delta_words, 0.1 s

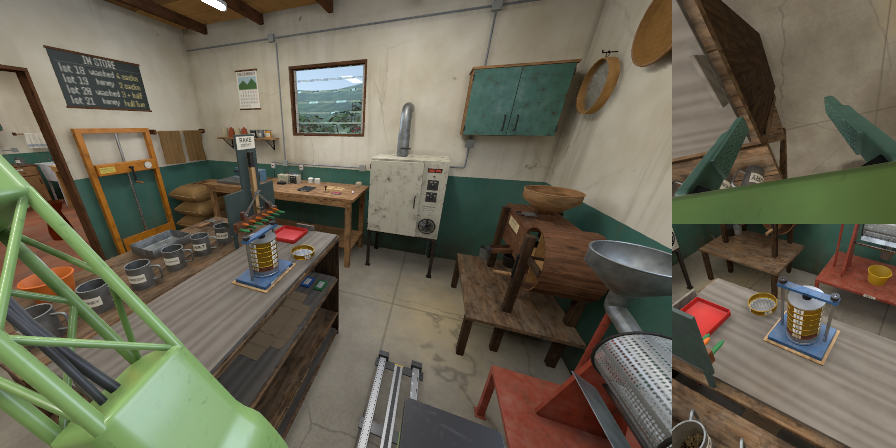R -778 469 272, 0 100 0, -37 0 -93, 104. Base. Head -68 22. Camera 698, 0 38 93, 100 0 0

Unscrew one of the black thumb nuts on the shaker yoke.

R close 40
